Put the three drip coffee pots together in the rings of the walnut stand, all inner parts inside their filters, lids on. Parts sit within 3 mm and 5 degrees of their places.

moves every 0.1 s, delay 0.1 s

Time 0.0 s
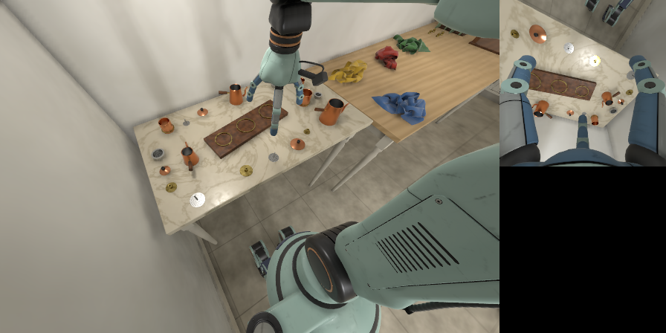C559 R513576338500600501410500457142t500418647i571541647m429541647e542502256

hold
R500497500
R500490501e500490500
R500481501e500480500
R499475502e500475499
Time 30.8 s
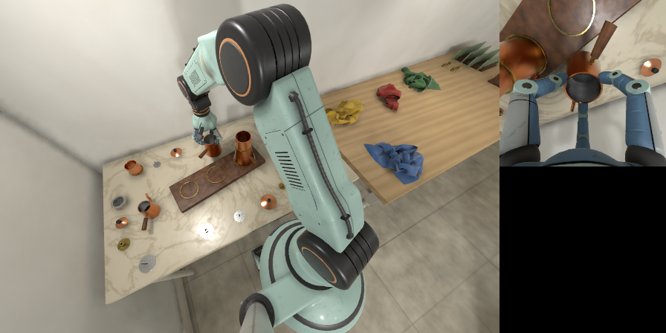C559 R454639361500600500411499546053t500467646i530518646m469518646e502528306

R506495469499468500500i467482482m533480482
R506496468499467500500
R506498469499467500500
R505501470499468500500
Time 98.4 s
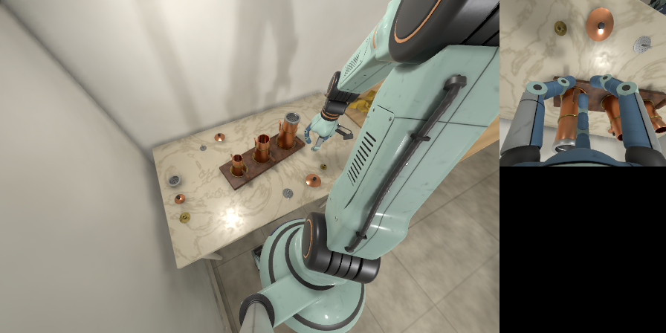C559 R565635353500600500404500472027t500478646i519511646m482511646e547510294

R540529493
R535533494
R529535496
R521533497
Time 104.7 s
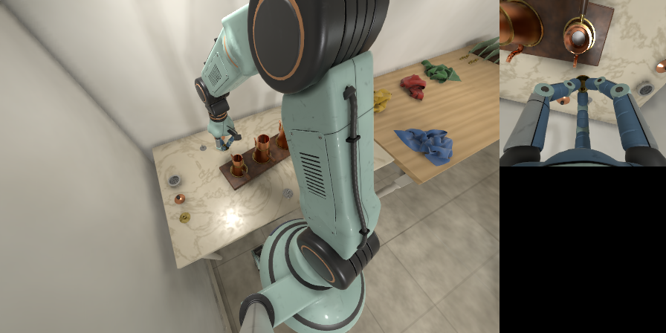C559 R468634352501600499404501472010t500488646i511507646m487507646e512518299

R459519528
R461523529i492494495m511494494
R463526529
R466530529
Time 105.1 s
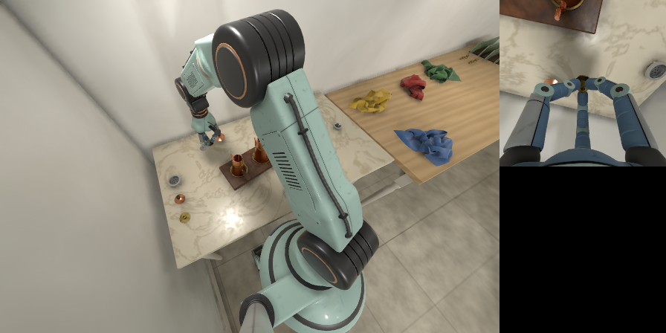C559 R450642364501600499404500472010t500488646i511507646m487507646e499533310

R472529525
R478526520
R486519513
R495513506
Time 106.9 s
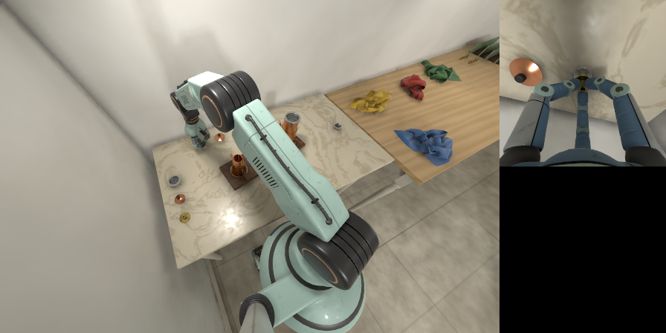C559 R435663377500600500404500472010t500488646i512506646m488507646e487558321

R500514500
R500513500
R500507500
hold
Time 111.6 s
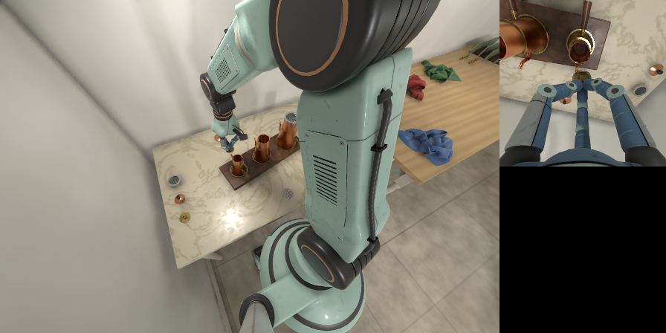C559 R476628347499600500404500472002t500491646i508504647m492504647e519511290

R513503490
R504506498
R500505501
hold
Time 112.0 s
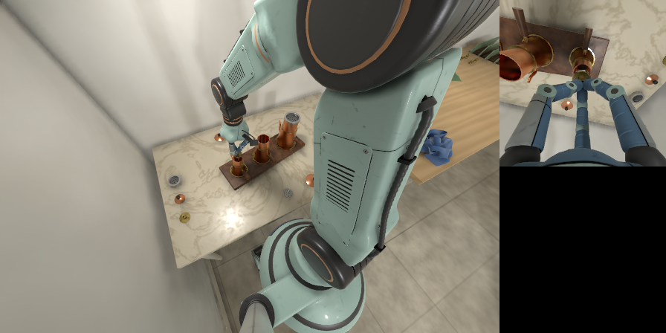C559 R484628341500600500404500472002t500491646i508504647m492504647e523509287

Ri491496495m509497496
hold
hold
hold
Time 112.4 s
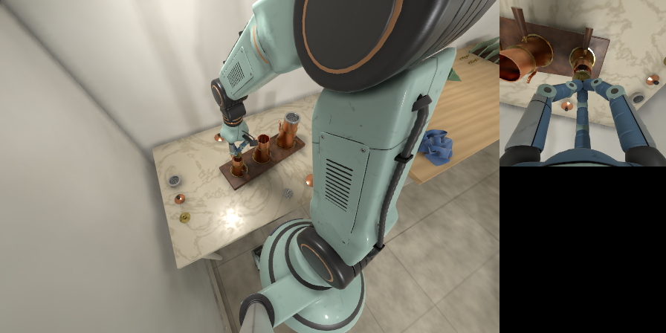C559 R484628341500600500404500472002t500491646i508504647m492504647e523509287

hold
R499506500
R498512501
R498512501
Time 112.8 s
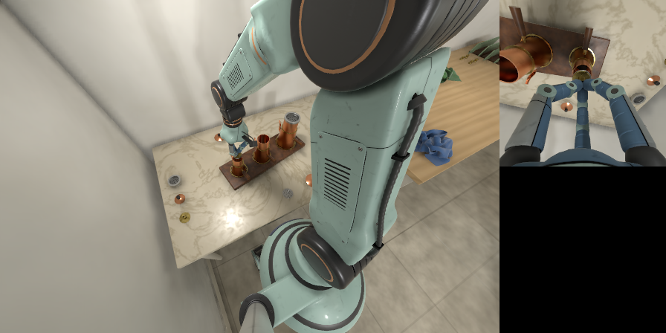C559 R484630341500600499404500472001t500491646i508504647m492504647e522510288

R499510501
R500510500
R500510500
R500510500
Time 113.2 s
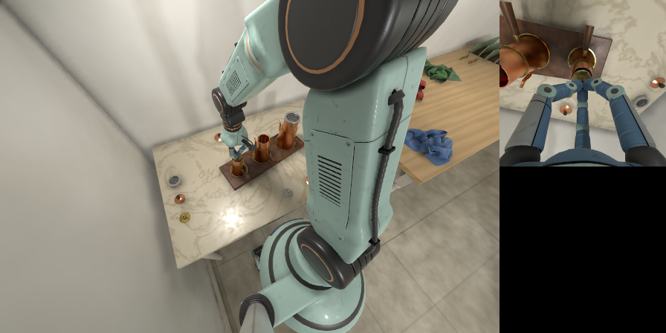C559 R483635341500600499404500472001t500491646i508504647m492504647e520511291

R500511500
R500512500
R500510500
R500506500
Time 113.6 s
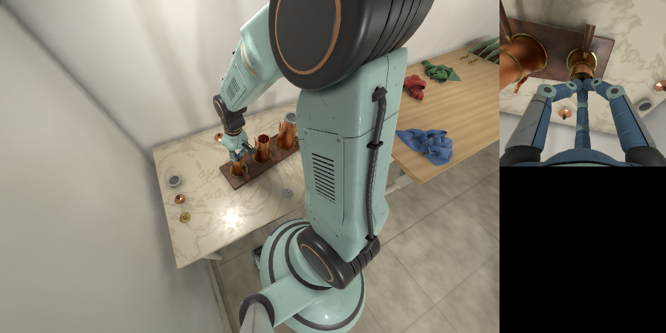C559 R483640341500600499404500472001t500491646i508504647m492504647e518513293

hold
hold
R500500500t500504499i493496496m507497497
Rt500501500i498499499m502499499
Rt500499500i501501500m499501500
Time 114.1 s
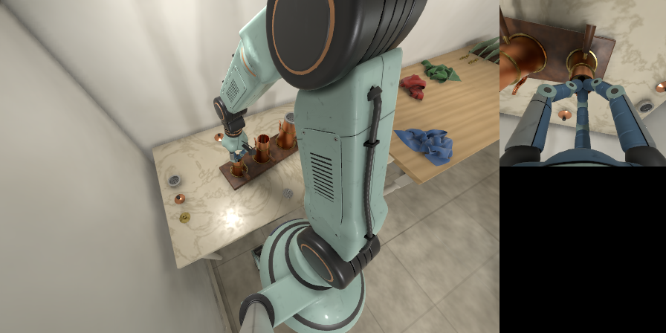C559 R483641341500600500404500472002t500491646i508504647m492504647e518514294

R500499500t500497499i503502500m497502500
Rt500496499i504502500m496502500
Ri503502500
Rt500499500m497502500
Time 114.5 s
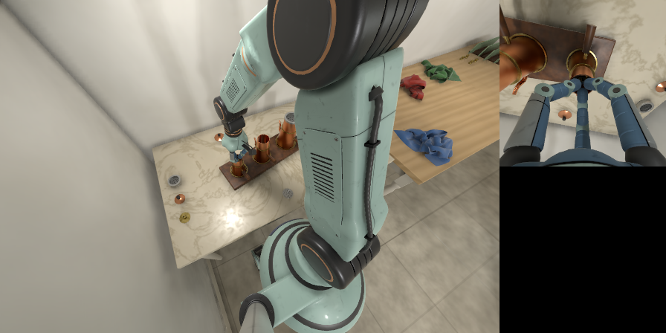C559 R483641341500600500404500472007t500488645i510505647m491505647e518514294

Rt500501500
Ri503502501m496502501
R500496500
R500492500i503502501
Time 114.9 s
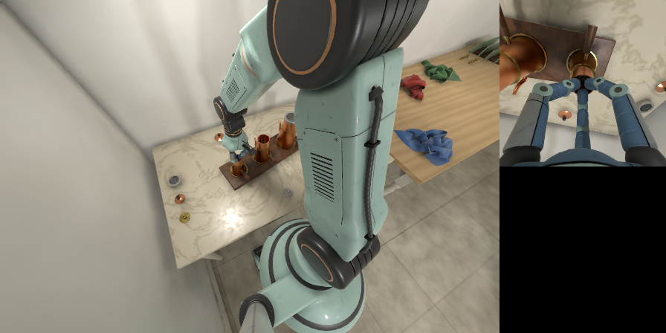C559 R483641341500600500404500472008t500487645i511506646m490506646e518514294

R500488500i503502500m496502501
R500486500t500499501i501501500m499501500
R500490500t500498501
Ri499499500m501500500
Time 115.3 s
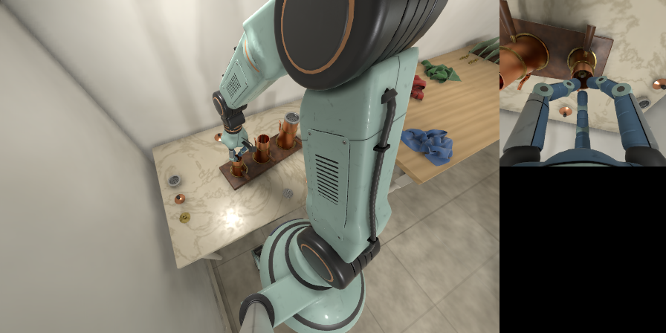C559 R483637341500600500404500472014t500487645i514508647m486508647e520512291

Rm501500500
hold
R498499499t500494501i505503500m496503500
R491494495t500492500i506504500m494503500
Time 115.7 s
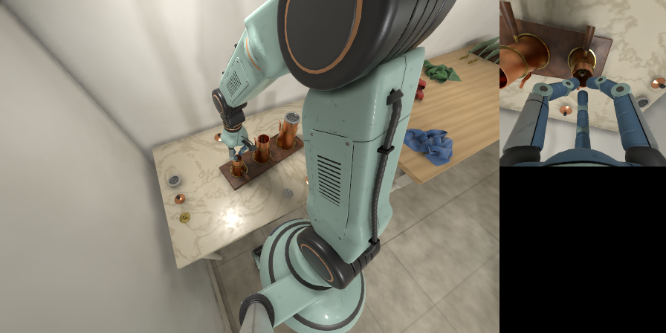C559 R483635341500600500404500472014t500485646i513507647m486508647e520512291

R481490491t500494500i505503500
R468496485
R457505480
R453512477
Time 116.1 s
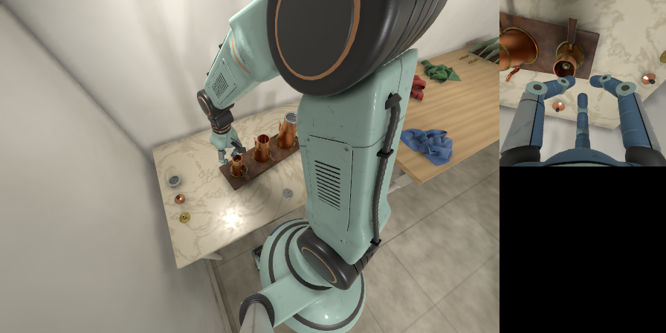C559 R472633336500600500404500472027t500478647i519511647m481511647e517511289

R453515478
R454518478
R454520478
R455521479
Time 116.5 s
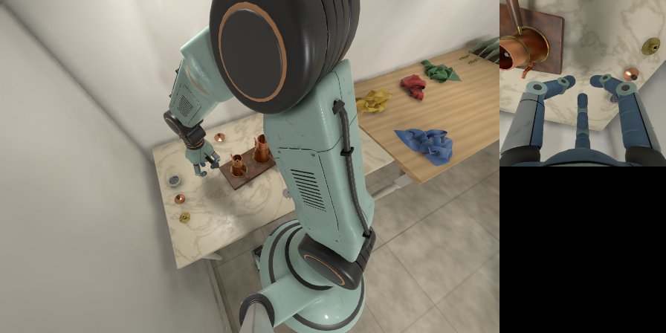C559 R454639327501600500404501472028t500478647i519511647m481511647e505517290

R456522479
R456524479
R459523481
R466521484
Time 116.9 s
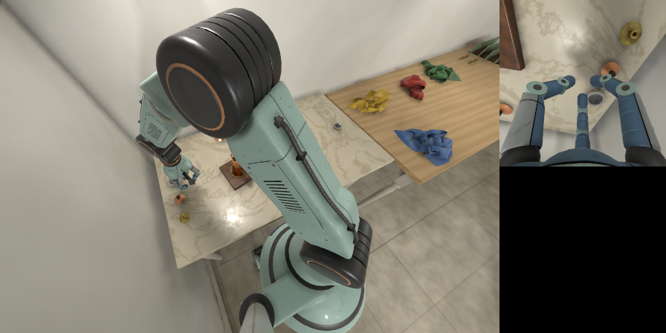C559 R433650316501600499404501472028t500478647i519511647m481511647e490525289

R475518488
R487511493
R496503498
hold
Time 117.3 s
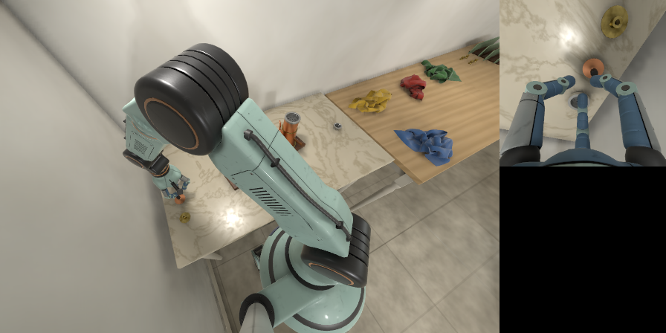C559 R424656312500600499404500472028t500478647i519511647m481511647e482533289

hold
B499500500
B491501500
B476504500
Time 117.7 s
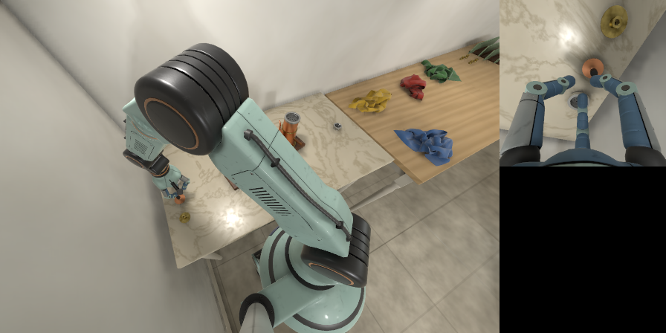C559 R424656312500600499404500472028t500478647i519511647m481511647e482533288

B462507500
R501498495501500500500 B454509499
B453509499
B460507500
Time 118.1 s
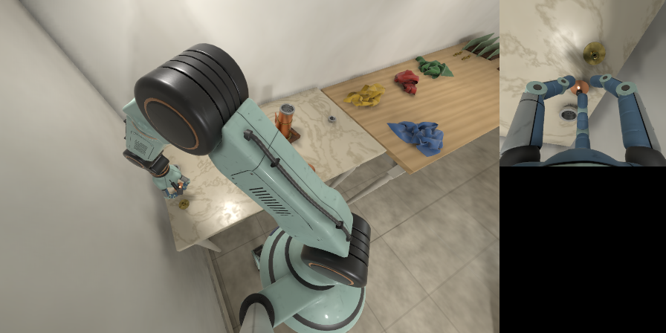C559 R424656312500600500404500472028t500478647i519511647m481511647e481533292

B476504500
hold
hold
hold
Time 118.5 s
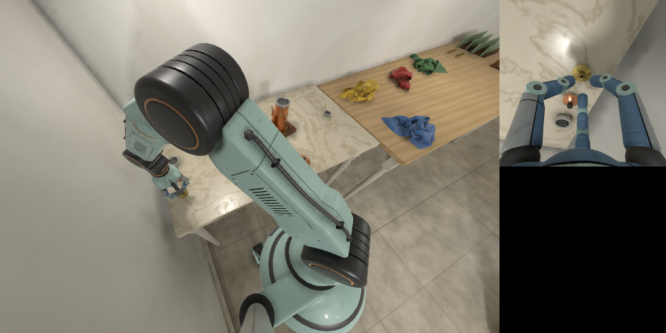C559 R423656312500600500404500472028t500478647i519511647m481511647e481533289

hold
hold
hold
R500500501
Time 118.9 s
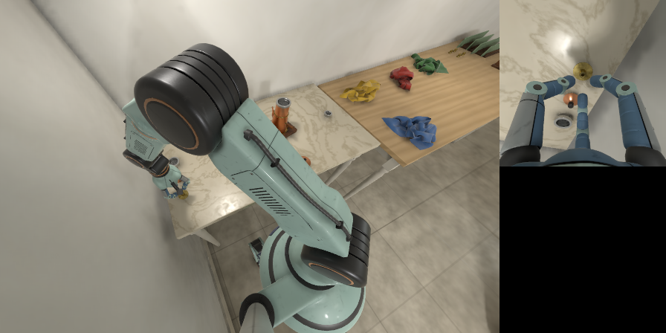C559 R424656312500600500404500472028t500478647i519511647m481511647e481533289

hold
hold
R500504499
R500508499
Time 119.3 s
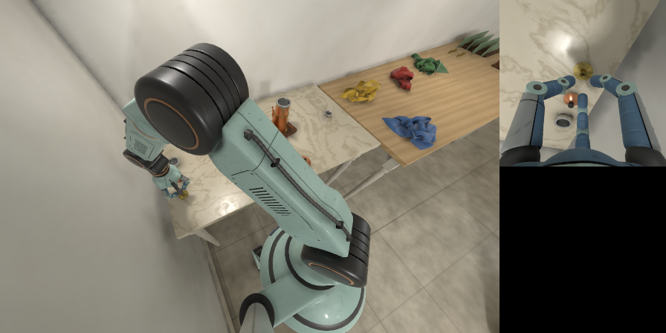C559 R424656312500600500404500472028t500478647i519511647m481511647e481533289

R499509500
R499506500
R500503500
hold
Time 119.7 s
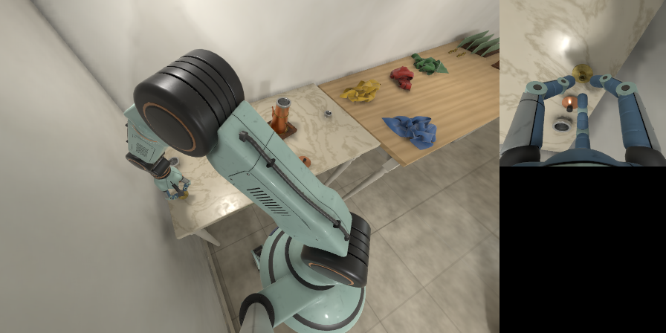C559 R423660312500600500404500472028t500478647i519511647m481511647e480534289

hold
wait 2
R500510500
R499519501
R499521501
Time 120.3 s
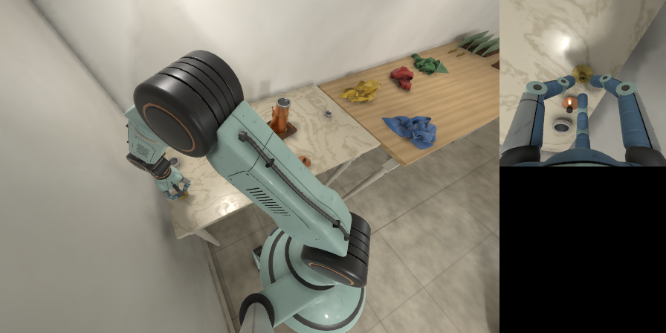C559 R423660312500600500404500472028t500478647i519511647m481511647e479535290

R500517501
R500510500
R500503500
R500501500
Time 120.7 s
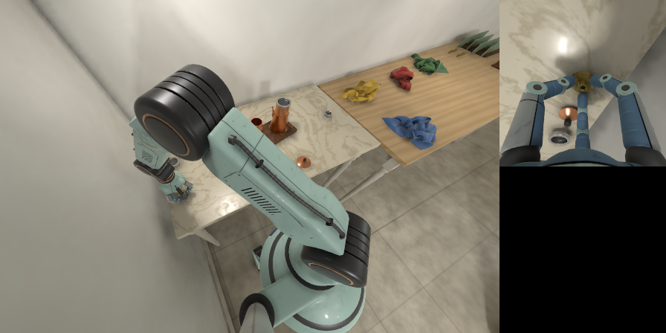C559 R423669312500600499404500472028t500478647i519511647m481511647e476540291

hold
hold
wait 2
Rt500505500i495497500m505497500
hold
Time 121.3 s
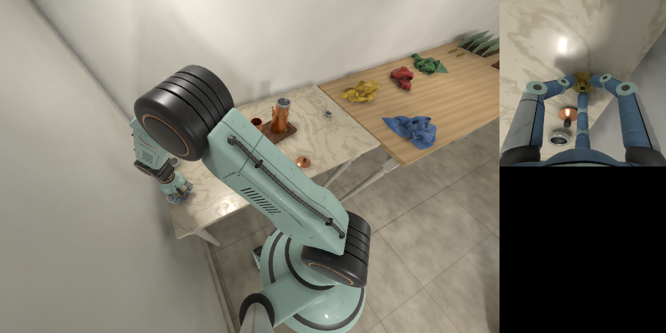C559 R423669312500600500404500472028t500478647i519511647m481511647e476540291

Rt500505500i495497500m506497500
Rt500505500i495497500m506497500
Rt500505500i495497500m506497500
Rt500505500i495497499m506497499
